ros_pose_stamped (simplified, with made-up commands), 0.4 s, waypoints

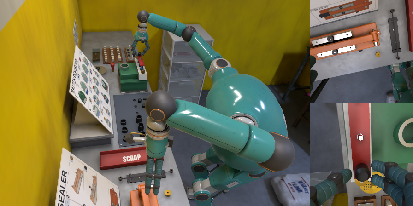R 558 -474 188, 6 3 -100, 96 28 7, 27, tips 0 -22 145, 12 22 147, -12 21 146. L 394 464 301, 0 0 -100, 0 -100 0, 126, tips 0 75 145, 12 -74 147, -12 -74 147. Base. Camera 397 858 862, 2 -78 -63, -99 -8 7
right_pose: {position: {x: 0.5575, y: -0.4742, z: 0.1883}, orientation: {x: 0.598, y: 0.800, z: 0.030, w: 0.017}}
right_gripper: {position: 0.0269}
right_thumb: {thumb_x: 0.0000, thumb_y: -0.0222, thumb_z: 0.1447}
right_index: {index_x: 0.0115, index_y: 0.0222, index_z: 0.1466}
right_middle: {middle_x: -0.0115, middle_y: 0.0213, middle_z: 0.1464}
left_pose: {position: {x: 0.3936, y: 0.4640, z: 0.3013}, orientation: {x: -1.000, y: 0.000, z: 0.000, w: 0.000}}
left_gripper: {position: 0.1261}
left_thumb: {thumb_x: 0.0000, thumb_y: 0.0751, thumb_z: 0.1454}
left_index: {index_x: 0.0115, index_y: -0.0741, index_z: 0.1465}
left_middle: {middle_x: -0.0115, middle_y: -0.0741, middle_z: 0.1465}
base: {forward: 0.0000, left: 0.0000, turn_left: 0.000}

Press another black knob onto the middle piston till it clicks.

right_pose: {position: {x: 0.5574, y: -0.4742, z: 0.1999}, orientation: {x: 0.599, y: 0.800, z: 0.030, w: 0.017}}
right_gripper: {position: 0.0293}
right_thumb: {thumb_x: 0.0000, thumb_y: -0.0241, thumb_z: 0.1454}
right_index: {index_x: 0.0115, index_y: 0.0234, index_z: 0.1465}
right_middle: {middle_x: -0.0115, middle_y: 0.0225, middle_z: 0.1464}
left_pose: {position: {x: 0.3936, y: 0.4641, z: 0.3011}, orientation: {x: -1.000, y: 0.000, z: 0.000, w: 0.000}}
base: {forward: -0.0001, left: 0.0000, turn_left: 0.000}
